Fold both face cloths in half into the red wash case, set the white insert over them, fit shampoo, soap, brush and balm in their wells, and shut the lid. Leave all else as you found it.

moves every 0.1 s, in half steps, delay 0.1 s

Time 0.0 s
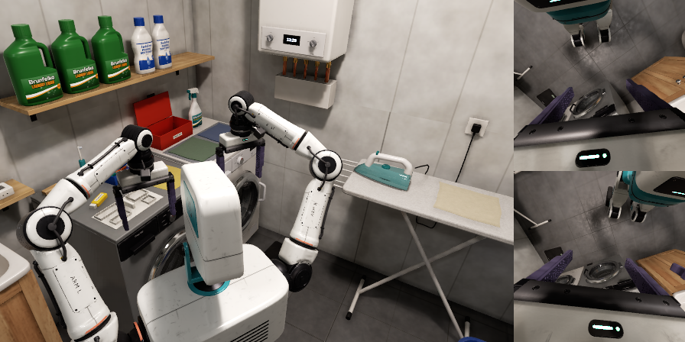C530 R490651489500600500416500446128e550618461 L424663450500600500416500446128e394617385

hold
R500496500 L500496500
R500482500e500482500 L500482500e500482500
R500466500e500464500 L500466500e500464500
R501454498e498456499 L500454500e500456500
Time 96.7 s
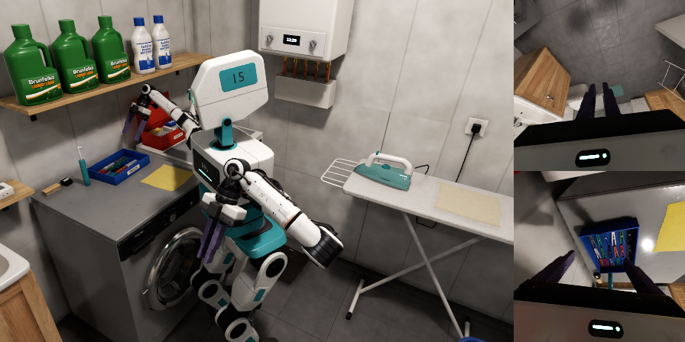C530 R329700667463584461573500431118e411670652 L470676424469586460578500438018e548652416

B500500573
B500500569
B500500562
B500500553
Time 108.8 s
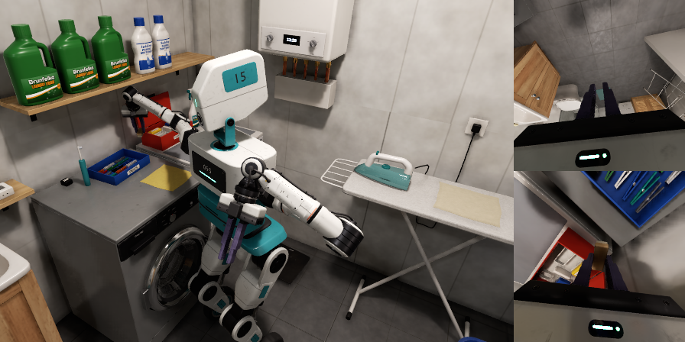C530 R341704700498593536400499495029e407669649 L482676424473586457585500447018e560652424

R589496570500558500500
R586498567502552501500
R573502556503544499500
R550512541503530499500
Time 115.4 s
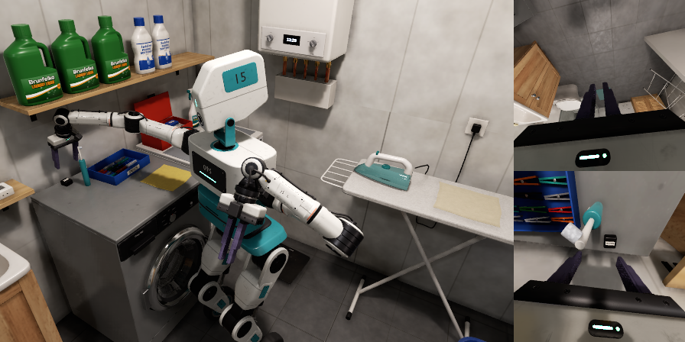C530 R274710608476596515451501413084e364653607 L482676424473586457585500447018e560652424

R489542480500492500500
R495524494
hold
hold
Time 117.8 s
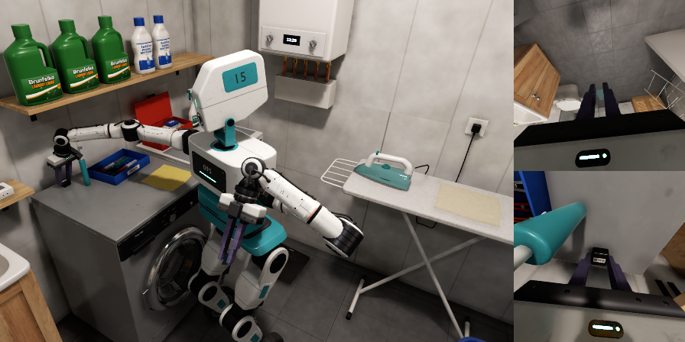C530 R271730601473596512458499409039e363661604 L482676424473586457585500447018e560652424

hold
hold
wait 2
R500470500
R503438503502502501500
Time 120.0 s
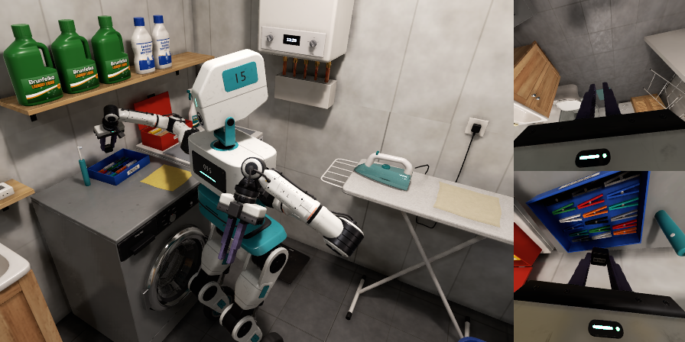C530 R313702642463585538428500431039e402670646 L482676424473586457585500447018e560652424

B500500499
B500500489
B500500472
R501500503 B500500455
R503500505 L497500501 B500500445
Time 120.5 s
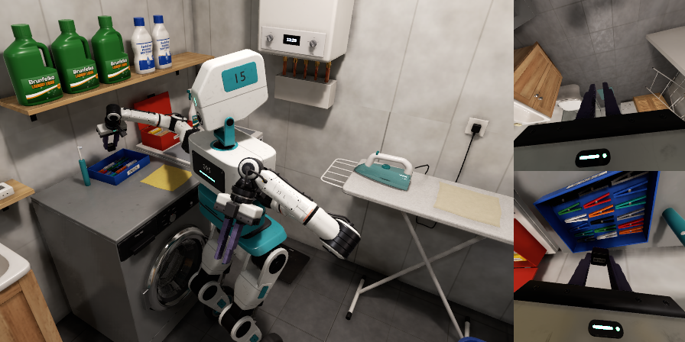C530 R317702648465585540425500434039e406670649 L477676424472586458582500443018e556652422

B500500443
B500500448
B500500461
R499500497502502501500 B500500479
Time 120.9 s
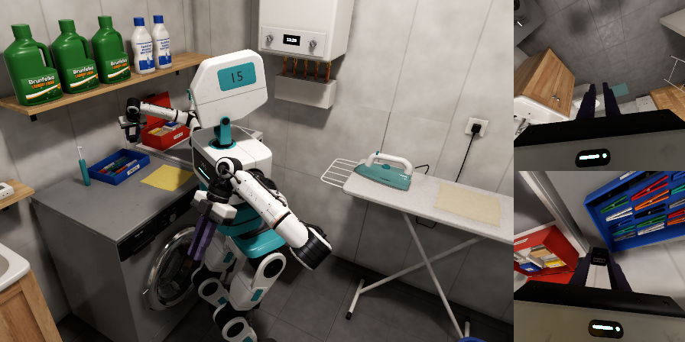C530 R338702675472585545415500447039e426670661 L458676427465586463572500430018e535652411

hold
R499500497 L503500499
hold
R500500500
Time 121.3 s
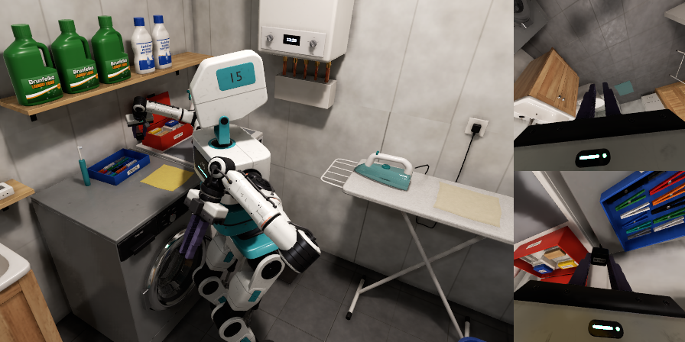C530 R342703680474584547413500451039e430670663 L454676428464586465569500428018e530652410

hold
hold
B500500501
B498500505
B494500513
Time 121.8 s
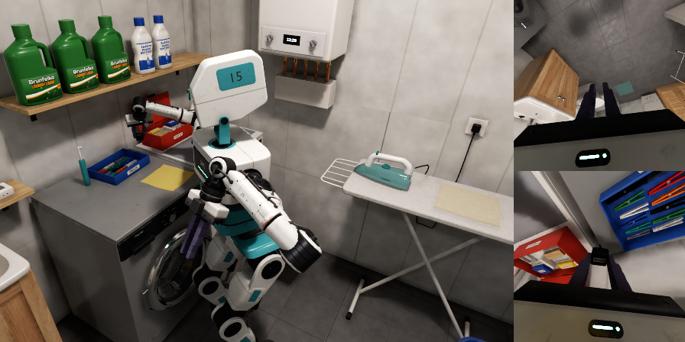C530 R342703680473584547413500450039e429670663 L454676428464586465570500428018e530652410

B489500523
B485500532
R501500498 B481499539
R499500497 L502500501 B478499547
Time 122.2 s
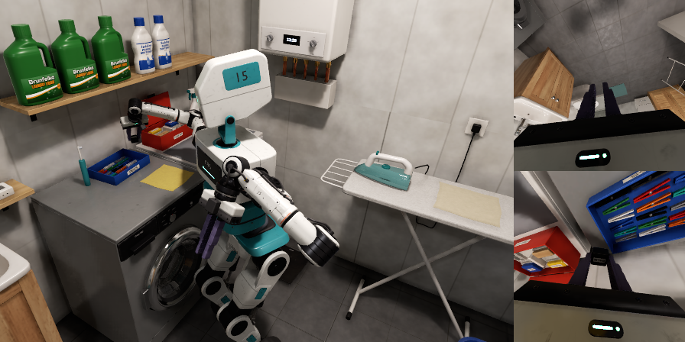C530 R336703671470584544417500444039e425670662 L468676429467586462575500434018e542652415

B475499555
L503500499 B472498561
R501498498 L503500499 B469498566
B467498571
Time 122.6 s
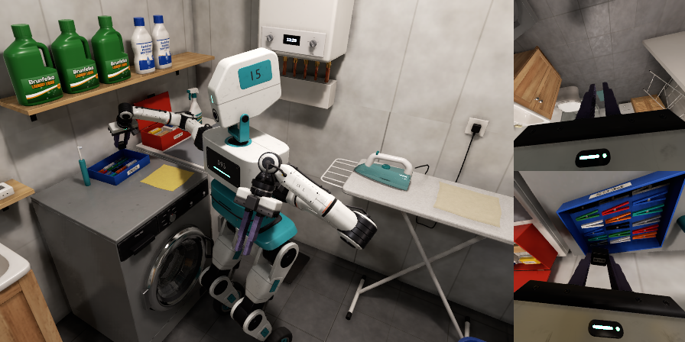C530 R325703649463584539428500430039e415670656 L497676434474586457585500448018e572652432

B466498575
R498500499 B465497578
R498500499 B463497580
B463497580
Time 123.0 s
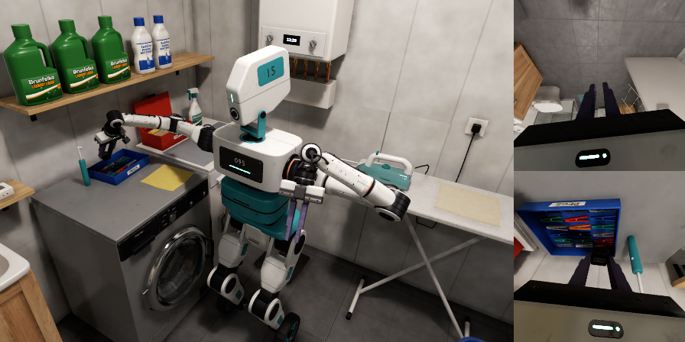C530 R317703617455584529446500416039e403670646 L534676448484586452595500469018e607652463

B463497580
L500500500 B464497579
B465498577
B466498574
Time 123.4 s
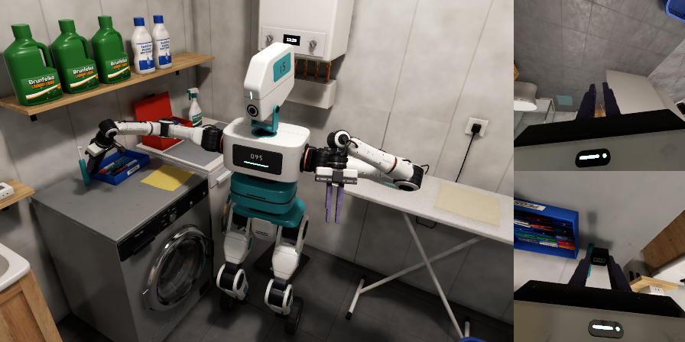C530 R317702584449584517468500405039e393670632 L569676473497586449600500493018e635652505

B468498570
B470498565
B473499559
R500500500 B476499552
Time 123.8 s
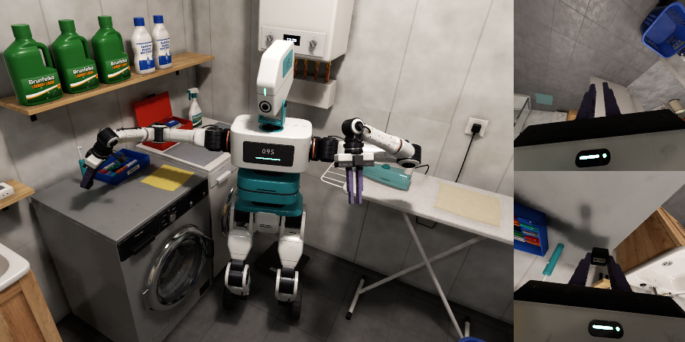C530 R323703555447584506489500401039e388670618 L593676500507586450599500514018e651652547

R499500502 B479499544
L499500497 B483499537
B487500529
R500500500 B491500520
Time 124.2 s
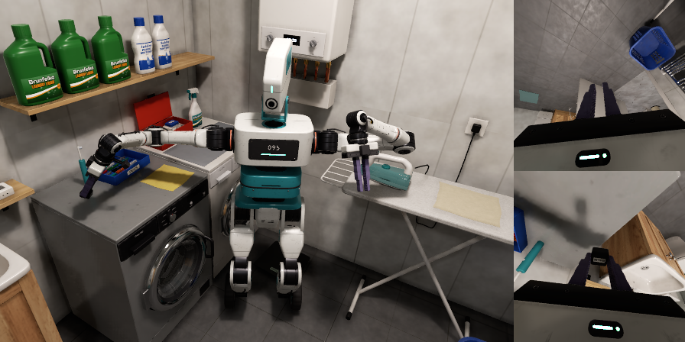C530 R330703539446584499502500400039e386670609 L604676518514586451596500527018e657652575

B495500510
R499500502 L498500499 B499500501
B500500493
B500500485
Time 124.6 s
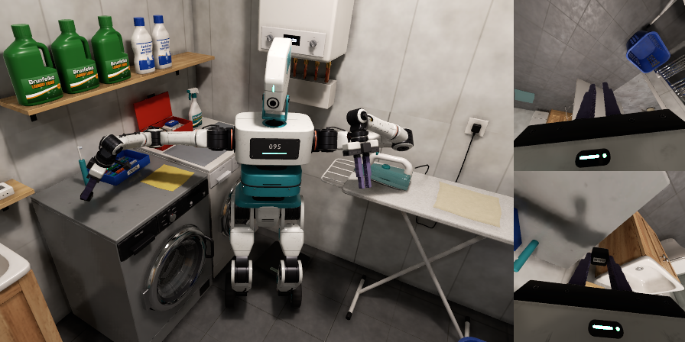C530 R331702537446584498504500400039e386670607 L606676522515586452596500529018e657652582

R499500502 B500500477
L498500499 B500500468
R499502502 B500500460
B500500453
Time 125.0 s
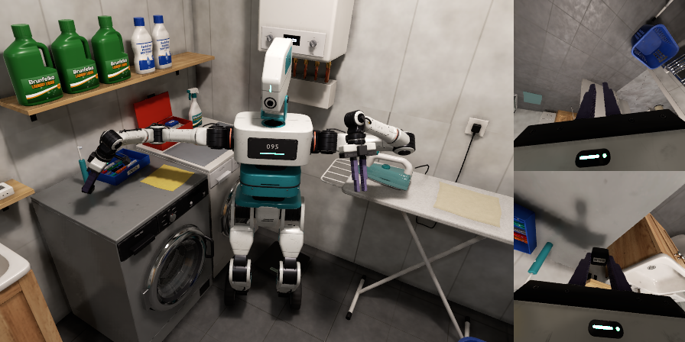C530 R327703552446584502496500400039e386670616 L599676515511586451598500521018e656652572

R499500502 B500500447
B500500441
R499500502 L498500499 B500500436
B500500431
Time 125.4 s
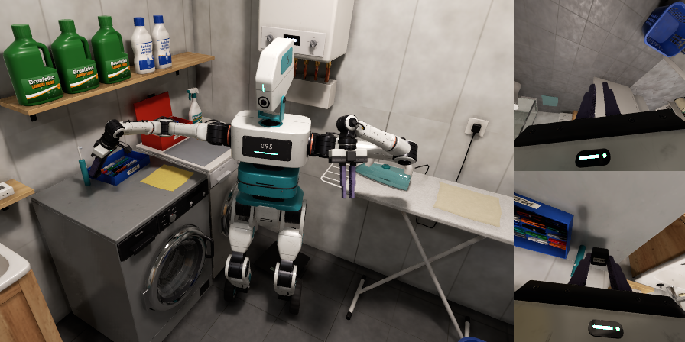C530 R321703586448584511480500402039e391670637 L583676503502586450600500504018e649652551

R499500502 B500500426
B500500423
B500500421
B500500419
